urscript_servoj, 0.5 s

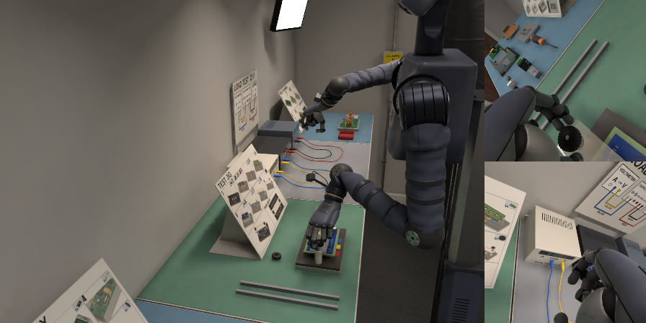R joints 16 83 -28 138 39 -81 83, 411 -359 312, 0 0 -100, 88 -48 0, 24, tips 16 20 106, 16 74 107, 6 43 74, -10 40 66, -21 39 59. L joints -9 1 -43 111 -44 -112 96, 315 105 102, 0 0 -100, -38 -92 0, 36, tips 15 -21 124, 24 -72 125, 6 -73 125, -10 -40 66, -22 -39 59. Torso joints 930. Base. Camera 171 1248 822, 30 -88 -36, -95 -30 -5
servoj([0.2750, 1.4423, -0.4861, 2.4077, 0.6890, -1.4219, 1.4528]) # right
rq_move(192) # right
set_thumb([0.016, 0.020, 0.106]) # right
set_index([0.016, 0.074, 0.107]) # right
set_middle([0.006, 0.043, 0.074]) # right
set_ring([-0.010, 0.040, 0.066]) # right
set_little([-0.021, 0.039, 0.059]) # right
servoj([-0.1607, 0.0146, -0.7449, 1.9417, -0.7630, -1.9567, 1.6836]) # left
rq_move(158) # left
set_thumb([0.015, -0.021, 0.124]) # left
set_index([0.024, -0.072, 0.125]) # left
set_middle([0.006, -0.073, 0.125]) # left
set_ring([-0.010, -0.040, 0.066]) # left
set_little([-0.022, -0.039, 0.059]) # left
set_torso([0.930])
set_base([0.000, 0.000, 0.0000])

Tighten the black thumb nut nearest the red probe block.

rq_move(191) # right
set_little([-0.021, 0.040, 0.059]) # right
servoj([-0.1600, 0.0143, -0.7459, 1.9410, -0.7639, -1.9555, 1.6821]) # left
rq_move(184) # left
set_thumb([0.015, -0.026, 0.124]) # left
set_index([0.024, -0.067, 0.125]) # left
set_middle([0.007, -0.068, 0.125]) # left
